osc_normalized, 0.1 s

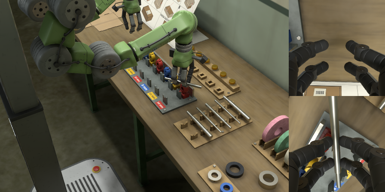R 453 -209 99, -1 -1 -100, -83 -56 1, 6, tips 18 -12 146, 18 10 147, -18 11 146, -18 -11 147. L 474 249 99, 0 0 -100, -1 100 0, 24, tips 18 20 147, 18 -20 147, -18 -20 147, -18 20 146. Base. Camera -182 -1154 1001, 34 68 -65, 88 -48 -4

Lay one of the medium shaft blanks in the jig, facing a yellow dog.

[0.004, 0.132, 0.004, 0.001, 0.000, 0.114, 1.00, 0.000, 0.000, 0.000, 0.000, 0.000, 0.000, 0.000, 0.000, 0.000, 0.000, 0.000, 0.000, 0.000, 0.000, 0.000, 0.000, 0.000, 0.000, 0.63, 0.000, 0.000, 0.000, 0.000, 0.000, 0.000, 0.000, 0.000, 0.000, 0.000, 0.000, 0.000, 0.000, 0.000, 0.000]
